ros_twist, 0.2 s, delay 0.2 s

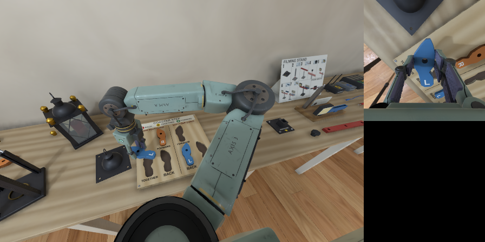R 558 84 115, 0 1 -100, 83 -55 -1, 43. Base. Camera 235 -22 571, 68 -19 -71, -27 -96 0

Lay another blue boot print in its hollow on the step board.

twist: {linear: {x: 0.150, y: -0.176, z: -0.035}, angular: {x: 0.01, y: -0.02, z: -1.38}}
gripper: {position: 0.033}
cmd_vel: {linear: {x: 0.000, y: 0.000}, angular: {z: 0.00}}
